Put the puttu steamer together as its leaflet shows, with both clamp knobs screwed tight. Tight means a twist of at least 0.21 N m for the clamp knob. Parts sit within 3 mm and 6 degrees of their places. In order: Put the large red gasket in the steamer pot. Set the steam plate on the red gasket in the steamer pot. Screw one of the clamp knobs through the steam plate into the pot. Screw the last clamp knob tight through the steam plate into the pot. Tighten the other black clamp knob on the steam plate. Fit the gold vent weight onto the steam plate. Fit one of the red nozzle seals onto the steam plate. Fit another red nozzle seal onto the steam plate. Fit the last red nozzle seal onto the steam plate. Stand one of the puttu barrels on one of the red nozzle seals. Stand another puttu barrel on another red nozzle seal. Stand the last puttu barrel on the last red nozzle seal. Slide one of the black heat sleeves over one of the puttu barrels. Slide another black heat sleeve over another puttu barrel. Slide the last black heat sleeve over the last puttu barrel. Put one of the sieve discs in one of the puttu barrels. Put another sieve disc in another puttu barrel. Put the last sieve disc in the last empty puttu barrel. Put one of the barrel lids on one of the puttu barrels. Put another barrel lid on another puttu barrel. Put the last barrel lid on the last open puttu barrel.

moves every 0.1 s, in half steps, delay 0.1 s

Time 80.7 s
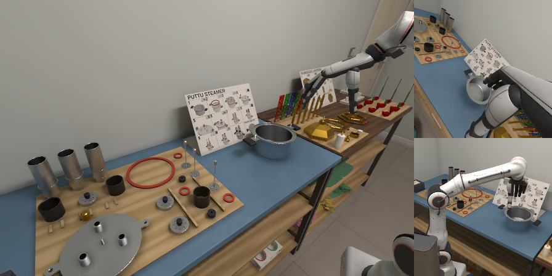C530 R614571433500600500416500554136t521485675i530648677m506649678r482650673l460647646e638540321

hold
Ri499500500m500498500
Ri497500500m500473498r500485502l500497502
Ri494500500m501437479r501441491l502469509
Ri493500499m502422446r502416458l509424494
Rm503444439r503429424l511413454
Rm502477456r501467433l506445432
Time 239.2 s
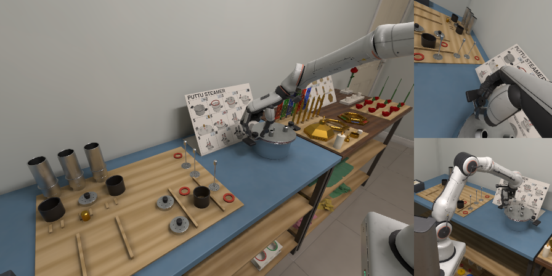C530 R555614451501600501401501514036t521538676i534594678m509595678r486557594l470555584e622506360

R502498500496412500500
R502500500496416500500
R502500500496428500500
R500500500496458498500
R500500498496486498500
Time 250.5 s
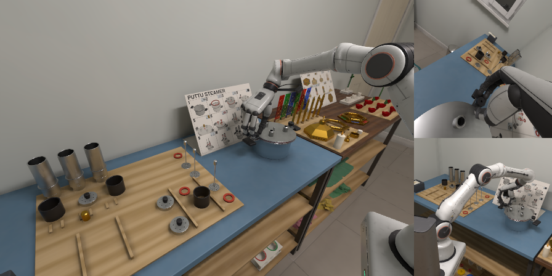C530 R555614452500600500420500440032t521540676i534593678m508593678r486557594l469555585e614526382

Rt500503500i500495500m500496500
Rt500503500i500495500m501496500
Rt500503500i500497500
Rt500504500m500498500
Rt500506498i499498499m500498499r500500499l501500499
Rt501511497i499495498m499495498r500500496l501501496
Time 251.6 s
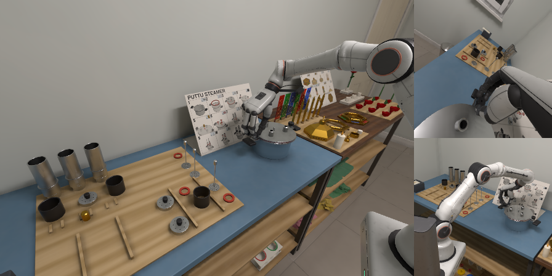C530 R555614452501600499411500454018t521546676i534585677m509586677r486557588l470557578e615523380

R502496496502586502500t502516495i499493498m499493497r499501496l500501497
R502498496502590502500r499501496l500501497
R502498496504590500500t503517495i499492498m500492497r499501496l500501497
R502496496504580500500t503516496m500493498l500501497
R502496496504570500500r500502498
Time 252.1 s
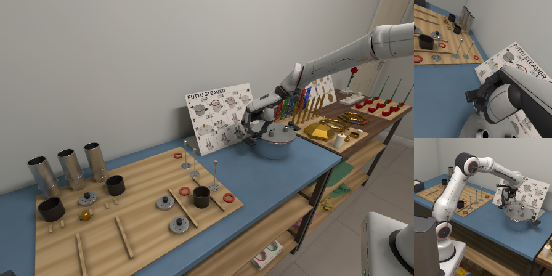C530 R555614451501600498405501532017t521547675i534584677m508586677r486558582l469559574e621507361

R502498496504560500500t502514496i498493497r500502498
R502498496504550500500t502511497i498494498m500494498
R502498496502544498500t502509497i498495498m500495498r499502499
R500498496502538498500t502507498i499495499
R500498496502534498500
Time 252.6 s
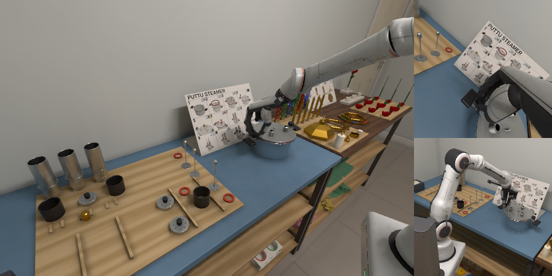C530 R555614451500600498433501574017t521547676i534585678m508586677r486560580l469559572e622501349

R502498496502530498500t501508498
R502498496502530498500
R500498496502530498500
R500498498500528498500t501507498
R500498498500530498500m500496498
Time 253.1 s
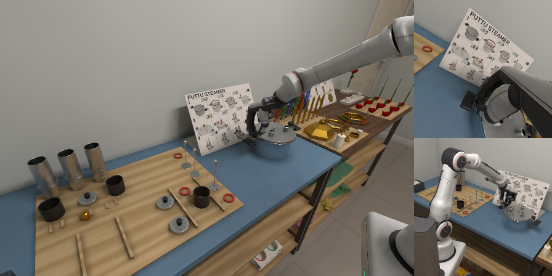C530 R555614451499600499458500591018t521547676i534585678m508586677r485561580l469559572e621500346

R500500496500536498500
R500500496500542498500
R500498498502550498500t502508498m500495498
R500498498502558498500m500494498
R500498498500570498500t503509498
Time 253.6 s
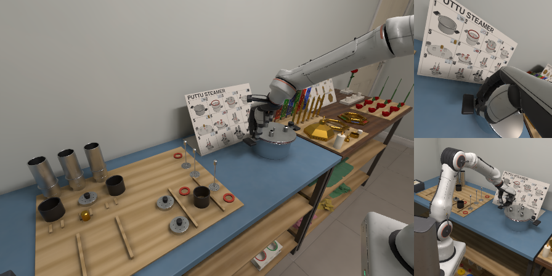C530 R555614451499600499496501600018t521547676i534585678m509586677r485561580l469559572e618501345

R500498500500584498500i498494498
R498498500500592496500m500495498
R498498500500592496500
R498498500498592498500t501508498i499495499m500496499
R498498500498594498500t501507498
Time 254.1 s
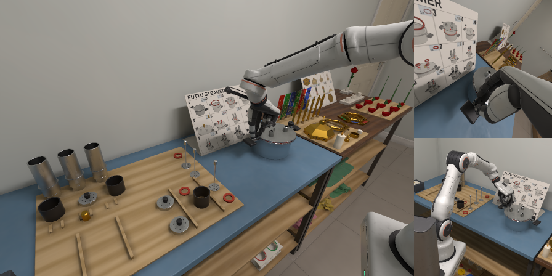C530 R555614451499600501570500571018t522546676i533585678m509586677r485561580l469559572e604509353

R498498500498590498500
R498498500498586498500t501506499i499496499m500497499
R498498502498582500500t501504499i499497499m500497499
R498500502498572500500t501503499
R500500500498554500500t501502500m500498499l500500501
